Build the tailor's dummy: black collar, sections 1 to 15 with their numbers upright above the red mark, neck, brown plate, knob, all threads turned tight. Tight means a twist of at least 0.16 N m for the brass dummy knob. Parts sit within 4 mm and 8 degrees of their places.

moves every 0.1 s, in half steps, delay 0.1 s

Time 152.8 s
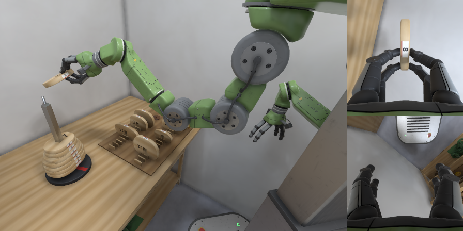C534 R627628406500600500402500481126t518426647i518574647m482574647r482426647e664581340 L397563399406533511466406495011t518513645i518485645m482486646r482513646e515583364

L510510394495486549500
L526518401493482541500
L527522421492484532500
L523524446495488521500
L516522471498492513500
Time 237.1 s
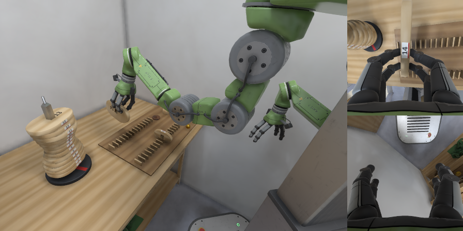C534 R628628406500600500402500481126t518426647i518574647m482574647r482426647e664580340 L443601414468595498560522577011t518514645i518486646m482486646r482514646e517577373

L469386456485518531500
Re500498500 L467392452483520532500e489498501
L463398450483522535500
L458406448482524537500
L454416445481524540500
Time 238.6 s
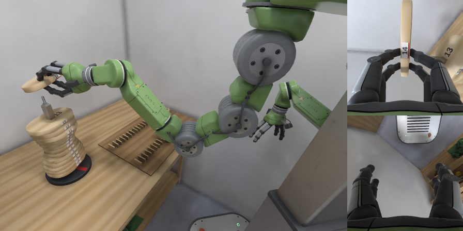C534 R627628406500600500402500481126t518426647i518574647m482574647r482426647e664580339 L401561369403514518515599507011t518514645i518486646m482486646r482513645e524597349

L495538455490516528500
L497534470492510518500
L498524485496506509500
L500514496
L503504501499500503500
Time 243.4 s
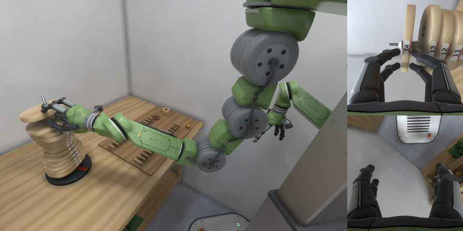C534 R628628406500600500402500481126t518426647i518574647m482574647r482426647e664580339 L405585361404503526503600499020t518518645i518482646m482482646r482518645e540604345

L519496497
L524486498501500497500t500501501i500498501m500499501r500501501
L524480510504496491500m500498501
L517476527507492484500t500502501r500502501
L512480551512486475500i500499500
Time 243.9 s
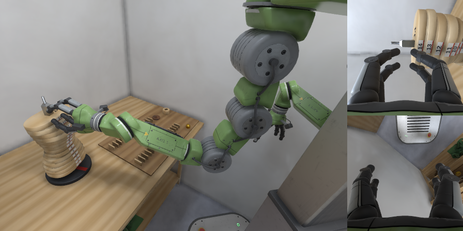C534 R628628406500600500402500481126t518426647i518574647m482574647r482426647e664580339 L410583362403507524507600501022t518519646i518481647m482481647r482519646e543604345

L508488576517480468500i500499500
L512494592521476463500
L523498599523476462500e453484540
L542502600521476463500e460482547
L559504598519478464500e467480552
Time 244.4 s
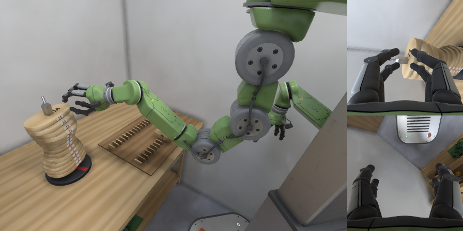C534 R627628406500600500402500481126t518426647i518574647m482574647r482426647e664580339 L416582387407536508537590524024t518520647i518480647m482480647r482520646e534599354

L574508592519478464500
L585514583519478464500
L593520574519480464500
L598528565519480464500
L600534557518480463500
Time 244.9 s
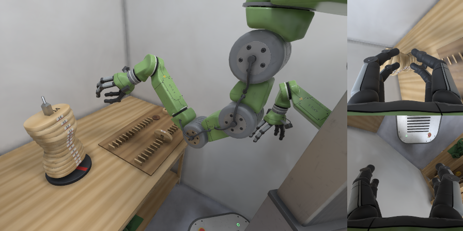C534 R628628406500600500402500481126t518426647i518574647m482574647r482426647e664580339 L436586407420560500554571545024t518520647i518480647m482480647r482520646e532594366

L602540549518480463500
L602550540519480464500
L601558533517480465500
L598564528517482465500
L596572520517482465500
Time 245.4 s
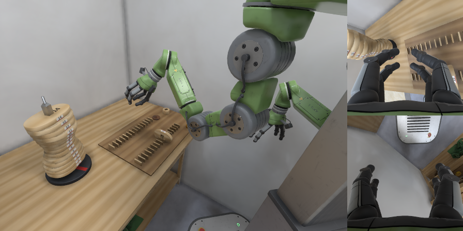C534 R628628406500600500402500481126t518426647i518574647m482574647r482426647e664580340 L466601420444583499561541568024t518520647i518480647m482480647r482520646e538591368

L593578515517482465500
L592584509517482468500e529512466
L588590502517484468500e530518459
L585594497515484469500e531520453
L578588493515486473500e528518452
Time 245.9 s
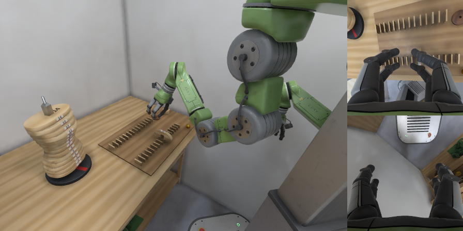C534 R628628406500600500402500481126t518426647i518574647m482574647r482426647e664581340 L489621423466594505557516580024t518520647i518480647m482480647r482520646e546595358

Re500500500 L569580492512488477500e527520453
L552562492508490482500
L535542492507494487500
L518524495
L507508496501498497500
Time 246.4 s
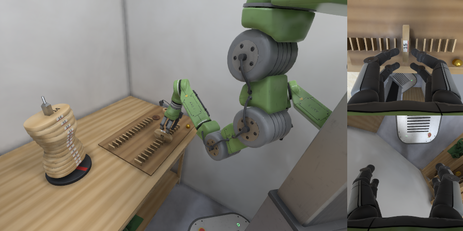C534 R628628406500600500402500481126t518426647i518574647m482574647r482426647e664581340 L504639422481598511551500586024t518520647i518480647m482480647r482520646e551598350

L502502499
hold
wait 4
L499498498
hold
L499500498
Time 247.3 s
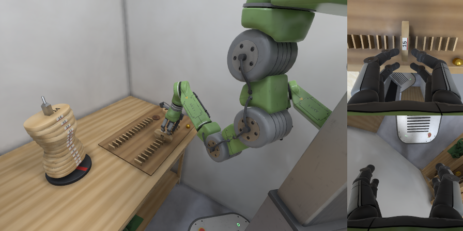C534 R628628406500600500402500481126t518426647i518574647m482574647r482426647e664581340 L504639421482598510550500586024t518520647i518480647m482480647r482520646e551598350

hold
hold
L501502497
L499508498
L499514498502500499500
L499520498
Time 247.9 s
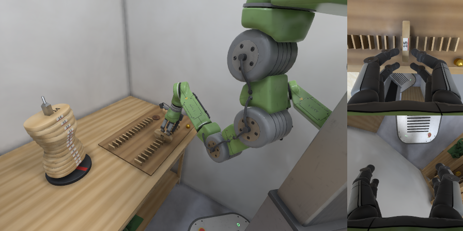C534 R628628406500600500402500481126t518426647i518574647m482574647r482426647e664581340 L503641421482598511550500586024t518520647i518480647m482480647r482520646e551598349

L501524497
L502524499
L502518499
L500510500
L500506500
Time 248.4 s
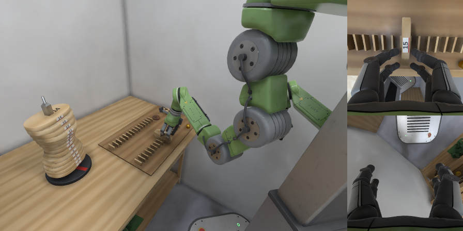C534 R628628406500600500402500481126t518426647i518574647m482574647r482426647e664581340 L503646421482598511550499586024t518520647i518480647m482480647r482520646e552599348

hold
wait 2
Lt500495500i500505500m500505500r500495500
hold
Lt500495500i500505500m500505500r500495500
Lt500495500i500505500m500505500r500495500
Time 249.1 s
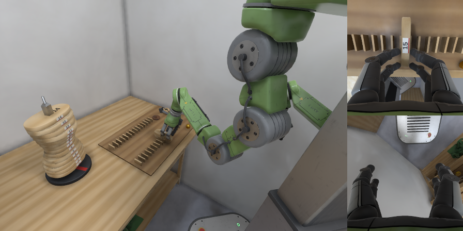C534 R628628406500600500402500481126t518426647i518574647m482574647r482426647e664581340 L503647421482598511550499586016t518516647i518484647m482484647r482516647e552599348

Lt500499499i500502499m500502499r500498499
Lt500489495i500517493m500517493r500484493
Lt500479489i500530483m500530483r500471484
Lt500473485i500538476m500538476r500463477
L501494497i500537477m500537477
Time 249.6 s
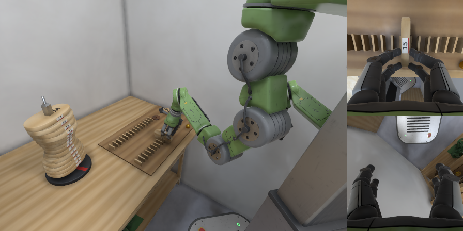C534 R628628406500600500402500481126t518426647i518574647m482574647r482426647e664581340 L503647421482598511550499586011t519514646i518486646m482487646r482514646e552599348

L501488497i500536478m500536478r500464478
L497472499498502501500
L492454502
L481434506497502506500
L465416510494506510500
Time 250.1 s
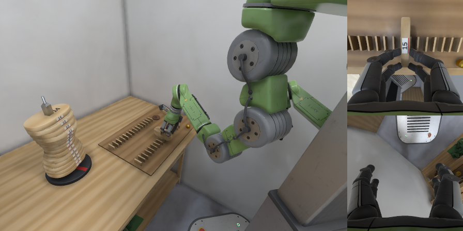C534 R628628406500600500402500481126t518426647i518574647m482574647r482426647e664581340 L502639422481598510551501586011t519513646i518486646m482486646r482514645e550597351

L450404516493508513500
L437400519493510516500
L429396516490512519500
L425396509491512521500
L426398502490514524500
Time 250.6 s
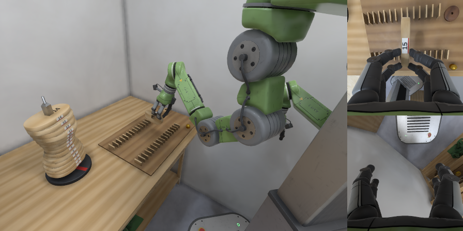C534 R628628406500600500402500481126t518426647i518574647m482574647r482426647e664581339 L484610426467594505558516579011t519513646i518486646m482486646r482514645e541588365

L426400495490514524500
L425400489488514525500
L421404482489516526500
L418410476488516527500
L416416471488516527500
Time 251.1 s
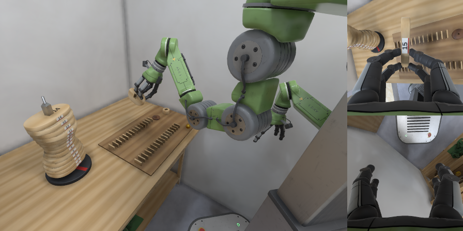C534 R628628406500600500402500481126t518426647i518574647m482574647r482426647e664581339 L461584422447585502563538568011t519513646i518486646m482486646r482514645e531581375

L413422466487518530500
L408428462488518532500
L404434455486520533500
L402442447486520533500
L403452440487520535500
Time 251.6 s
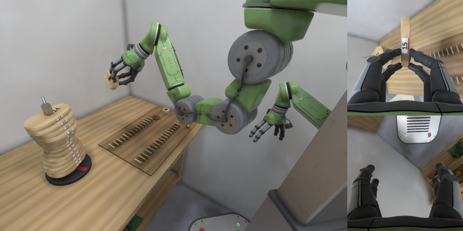C534 R628628406500600500402500481126t518426647i518574647m482574647r482426647e664581339 L438567413428569503560561552011t519513646i518486646m482486646r482514645e519581375

L406460433485520536500
L408470425485522538500
L413480418485522538500
L425490409485524538500
L436500401484526541500
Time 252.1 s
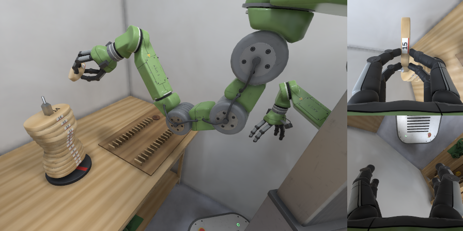C534 R627628406500600500402500481126t518426647i518574647m482574647r482426647e664581339 L412558393411545510545584530011t519513646i518486646m482486646r482514645e515587362

L452512396482526542500
Re500502500 L468520397483526544500e557534430
L480528406483526544500
L488536420484524541500
L489540440487518535500
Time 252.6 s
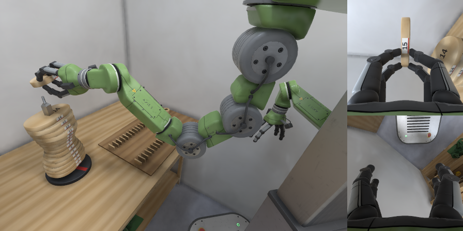C534 R628628406500600500402500481126t518426647i518574647m482574647r482426647e664581339 L401561368405513528515599507011t519513646i518486646m482486646r482514645e526596346

L488536458491512525500
L492528477494508515500
L498518492
L503508501
L505502502
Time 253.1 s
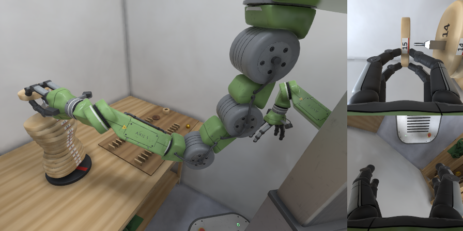C534 R627628406500600500402500481126t518426647i518574647m482574647r482426647e664581340 L398569360407500536500600500011t519513646i518486646m482486646r482514645e528599343

hold
hold
hold
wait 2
L504498503
hold
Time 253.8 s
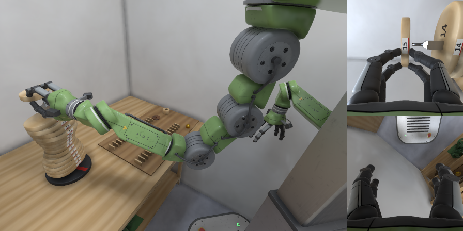C534 R627628406500600500402500481126t518426647i518574647m482574647r482426647e664581340 L399569360407500536500600500011t519513646i518486646m482486646r482514645e528599343

hold
hold
L504500500
L504506500
L503512501499500498500
L503518501498502496500
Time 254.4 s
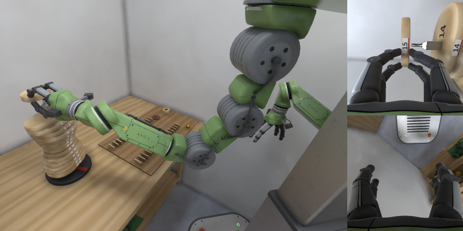C534 R627628406500600500402500481126t518426647i518574647m482574647r482426647e664581340 L399570360407500536500600500011t519513646i518486646m482486646r482514645e529599343

L503524501
L503528501
L503526501
L503518501
L502510499
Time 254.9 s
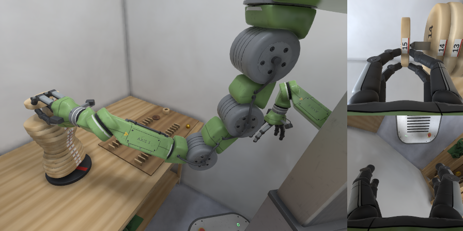C534 R627628406500600500402500481126t518426647i518574647m482574647r482426647e664581340 L399577361407502537502600499011t519513646i518486646m482486646r482514645e530600343

hold
hold
L503498501
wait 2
Lt500480490i500529484m500528485r500472485
Lt500493497i500511496m500510496r500490496
Lt500501500i500499500m500499500r500501500
Lt500501500i500499500
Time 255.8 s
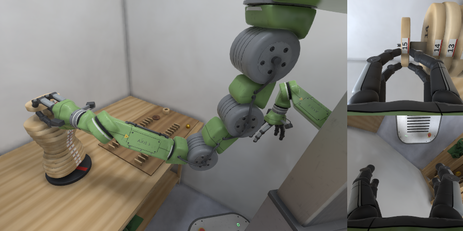C534 R627628406500600500402500481126t518426647i518574647m482574647r482426647e664581340 L399579361407502537502600499014t519515646i518485646m482485646r482515646e531600343

Lt500501500i500499500m500499500r500501500
Lt500502500i500499500m500499500r500502500
Lt500502500i500498500m500498500r500502500
Li500498499
hold
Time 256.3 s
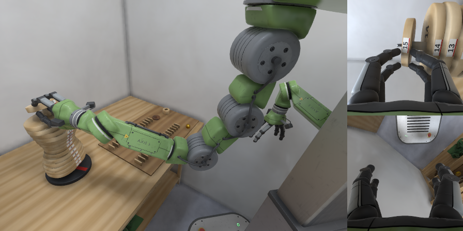C534 R628628406500600500402500481126t518426647i518574647m482574647r482426647e664581340 L399578361407502537502600499020t519518646i518482646m482482646r482518646e531600343

hold
hold
L504500498499500498500
L506500499
L510500497t500501500i500499501m500499500r500501500
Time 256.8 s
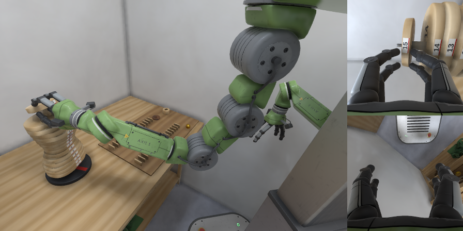C534 R627628406500600500402500481126t518426647i518574647m482574647r482426647e664581340 L400579361407503537503600499021t519518646i518481646m482482646r482518646e531600343

L513504495m500498500
L515506494t500502500r500502500
L516506496i500499500
L518502495
L518496492
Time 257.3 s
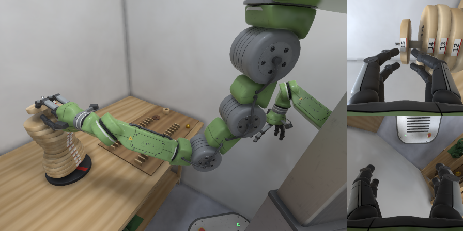C534 R628628406500600500402500481126t518426647i518574647m482574647r482426647e664581340 L403580359407503537503600499024t519520646i518480646m482480646r482520646e534601343

L522482490
L525468491
L523458492
L517458493
L510464497
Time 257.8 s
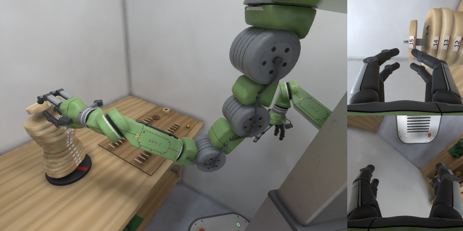C534 R628628406500600500402500481126t518426647i518574647m482574647r482426647e664581340 L408572357407503537503600499025t519520646i518480646m482480646r482520646e536601343

L504474500
L502486499
hold
hold
hold
R503496501 L503494501
